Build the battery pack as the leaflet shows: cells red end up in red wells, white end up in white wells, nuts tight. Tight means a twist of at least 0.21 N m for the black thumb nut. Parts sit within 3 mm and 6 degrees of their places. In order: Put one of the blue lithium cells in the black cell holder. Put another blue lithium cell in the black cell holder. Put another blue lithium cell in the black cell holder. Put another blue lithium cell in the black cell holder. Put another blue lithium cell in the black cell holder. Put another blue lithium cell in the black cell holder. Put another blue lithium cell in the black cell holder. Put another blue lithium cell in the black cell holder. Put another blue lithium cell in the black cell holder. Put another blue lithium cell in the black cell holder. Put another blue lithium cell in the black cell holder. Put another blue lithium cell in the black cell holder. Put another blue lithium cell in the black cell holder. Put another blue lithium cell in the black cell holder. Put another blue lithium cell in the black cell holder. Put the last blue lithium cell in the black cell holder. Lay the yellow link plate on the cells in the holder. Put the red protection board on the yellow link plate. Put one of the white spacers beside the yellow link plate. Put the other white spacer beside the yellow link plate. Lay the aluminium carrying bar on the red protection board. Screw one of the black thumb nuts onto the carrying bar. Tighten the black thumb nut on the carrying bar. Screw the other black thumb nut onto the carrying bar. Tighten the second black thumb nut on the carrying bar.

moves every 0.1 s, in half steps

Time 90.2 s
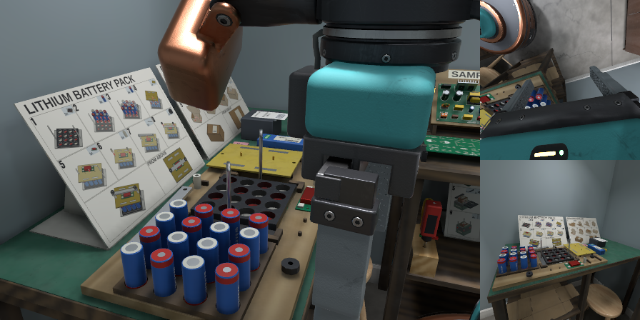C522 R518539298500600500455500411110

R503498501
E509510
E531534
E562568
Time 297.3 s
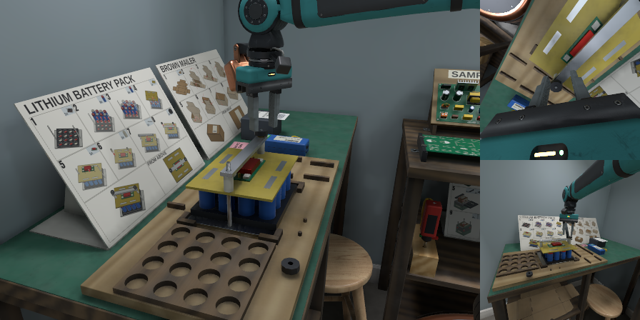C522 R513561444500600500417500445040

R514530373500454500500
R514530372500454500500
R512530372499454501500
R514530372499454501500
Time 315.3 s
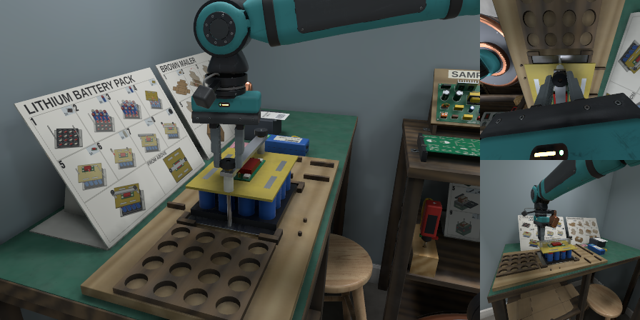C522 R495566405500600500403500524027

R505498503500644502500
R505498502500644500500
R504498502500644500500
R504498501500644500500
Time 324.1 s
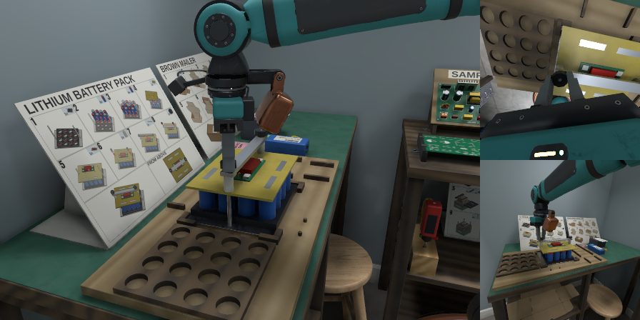C522 R495567405500600500494500600027

R502498502500500500509
hold
hold
R504496498500490500500
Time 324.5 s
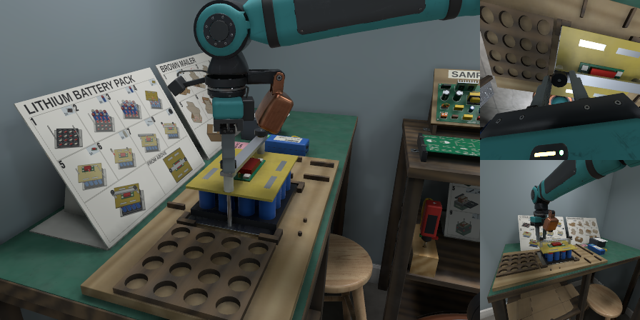C522 R495567406500600500494500600036

R504496500500450500500
R504496500500406500500
R502498500502374500500
R502498501502362501500
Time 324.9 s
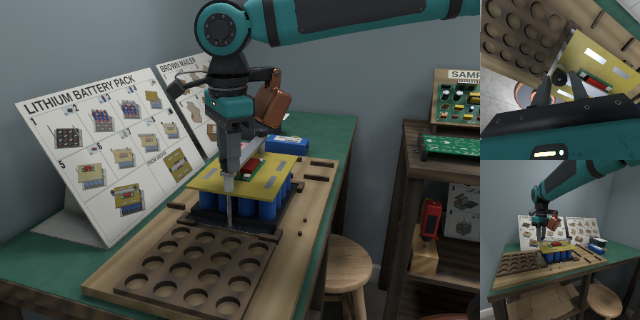C522 R495567406500600500453500588036

R503498499500358500500
R503498500500358500500
R503498500500358500500
R503498501500358500500
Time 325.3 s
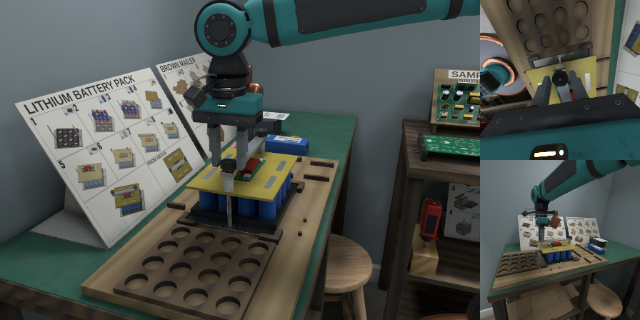C522 R495567406500600500406500534036

R502498500500358500500
R502498500500358500500
R502498500500358500500
R502498501500358500500
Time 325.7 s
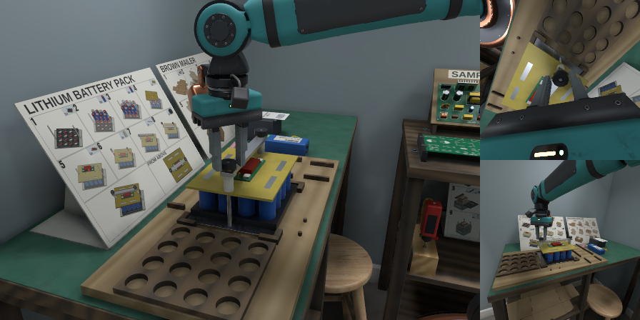C522 R495567406500600500417500444036

R502498501500358500500
R503498500500358500500
R502496499500356500500
R502496499500356500500
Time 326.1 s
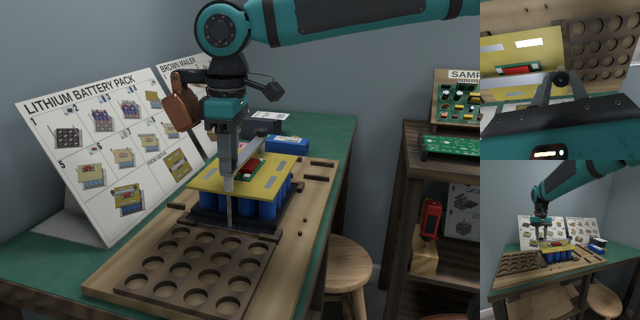C522 R495567406500600501486501401036

R502498500500358500500
R502498500500358500500
R502498501500358500500
R502498501500358500500
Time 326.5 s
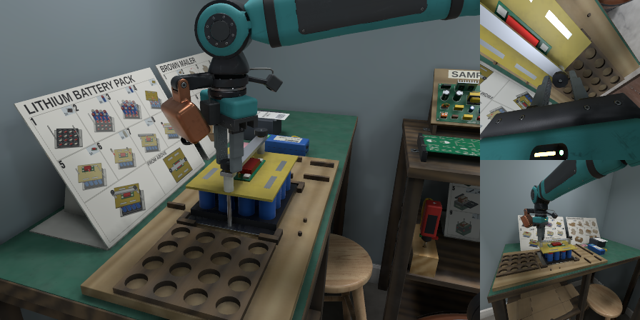C522 R495567406500600501564501423036

R503498500500358500500
R503498500500358500500
R503498501499358498500
R502498500500358498500
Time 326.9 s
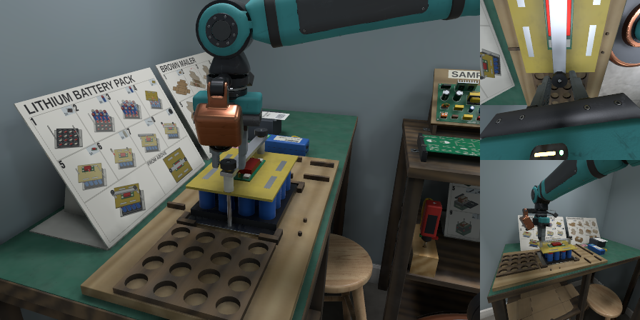C522 R495567406499600500600501496036

R502498500500358498500
R502496500500368500500
R502496501500408500500
hold
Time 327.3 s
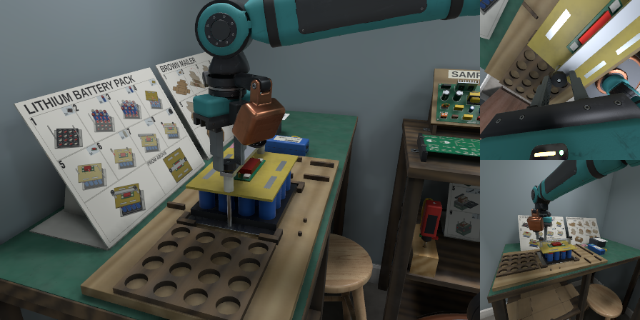C522 R495567406500600500575500566036

hold
R501498499500496500481
hold
hold
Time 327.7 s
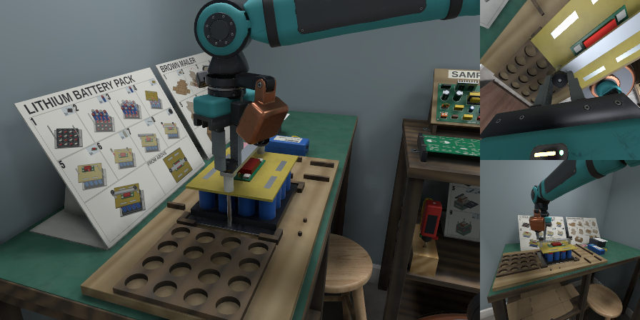C522 R495567405500600500570500571028

R504498501
R504498501500512500500
R504498501501552501500
R504498501500596500500
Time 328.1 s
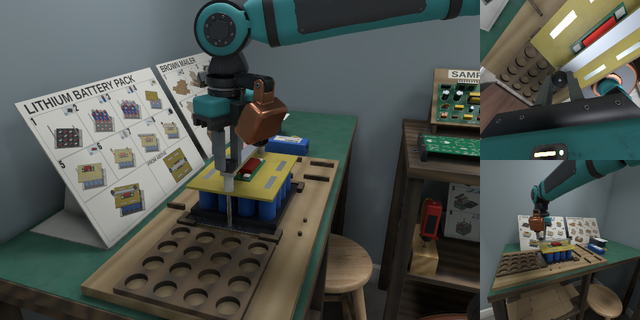C522 R495567405500600500573500569027

R504498501500628500500
R503498502500640500500
R504498501500644500500
R504498501500644500500
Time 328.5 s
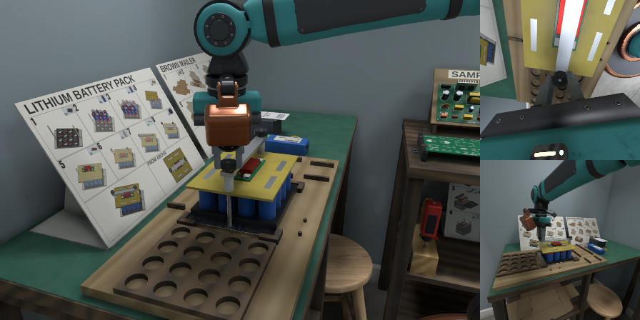C522 R495567405500600500600500494027

R504498502500644500500
R504498501501644502500
R504498503501644502500
R504498502501644502500
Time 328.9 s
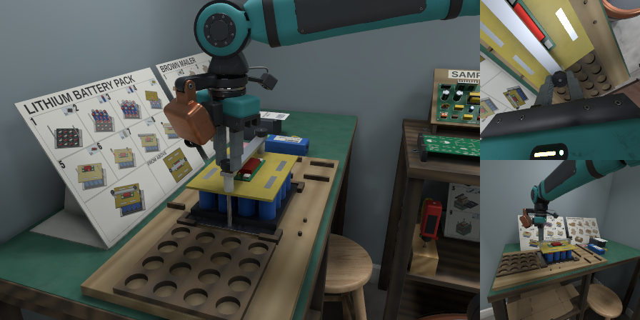C522 R495567405500600500563500422027

R503498503500644500500
R504498502500644500500
R503498503499644502500
R504498502500644502500
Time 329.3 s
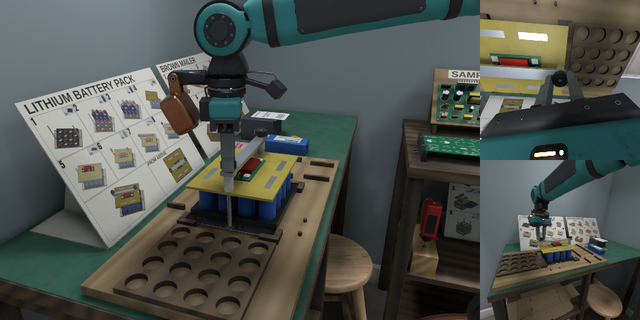C522 R495567405500600500484500401027

R502498502500644502500
R503498503501644502500
R504498502501644502500
R503498503501644501500
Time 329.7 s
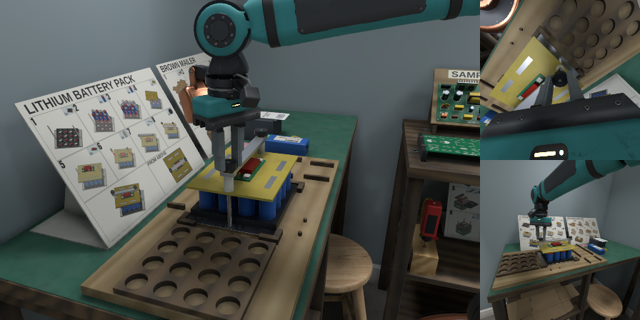C522 R495567405500600500422500437027

R503498502502644501500
R503498503500644500500
R504498503500644502500
R504498502500644502500
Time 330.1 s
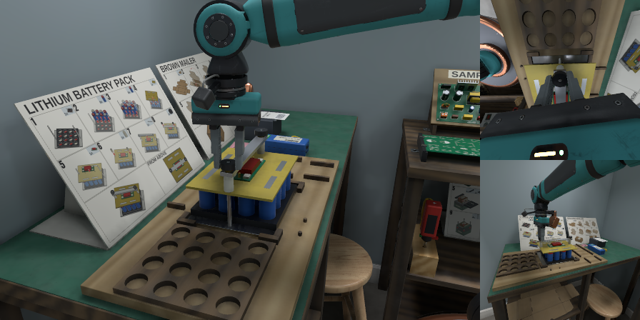C522 R495567405500600500403500526027

R505498503501646502500
R504498503500646500500
R504498502500644500500
R503498503500634500500
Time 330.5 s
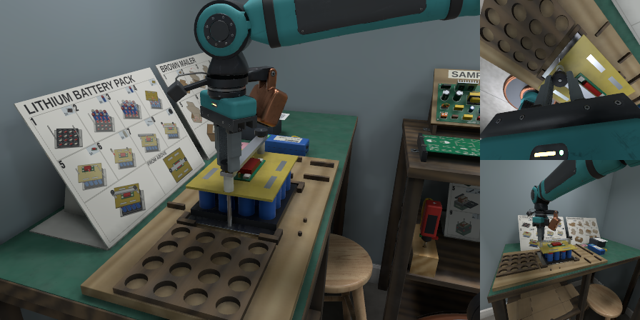C522 R495567405500600500455500589027

R504498502500592500500
R503498503500550500500
R504498503
hold
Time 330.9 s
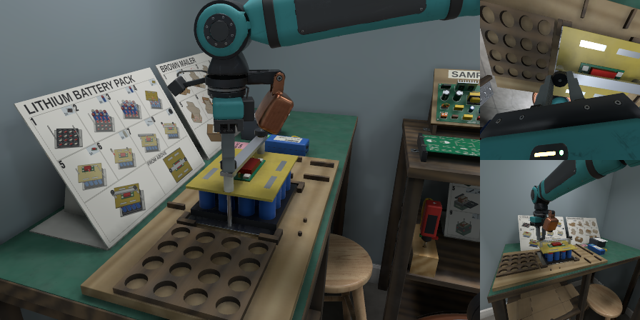C522 R495567405500600500494500600027

hold
R502498500500500500500
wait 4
R502498500500500500510
R502498500500500500509
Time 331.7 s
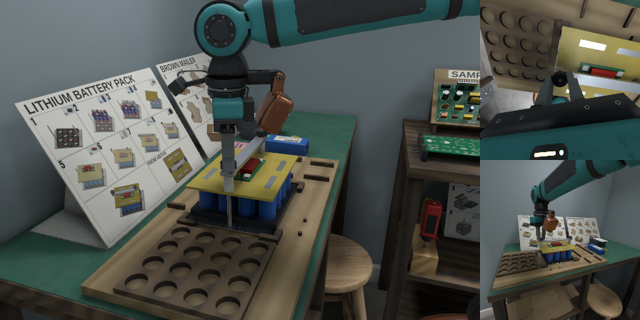C522 R495567405500600500494500600032

hold
hold
R504498500500478500500
R504498502500436500500
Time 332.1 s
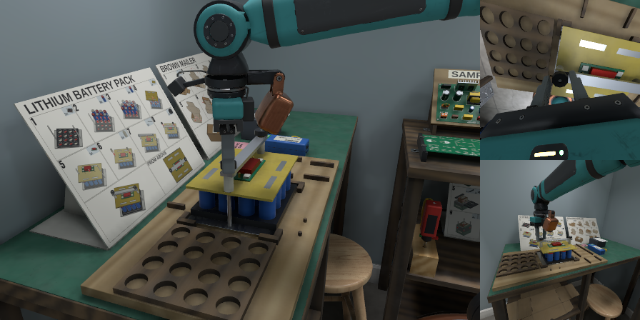C522 R495567405500600500494500600036

R504498502500394500500
R504498501502368500500
R502498501502360501500
R503498499500358500500
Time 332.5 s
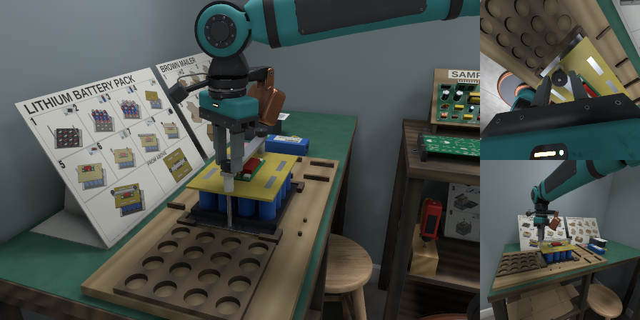C522 R495567406500600500439500579036

R503498500500358500500
R503498501500358500500
R502498499500358500500
R502498500502358500500
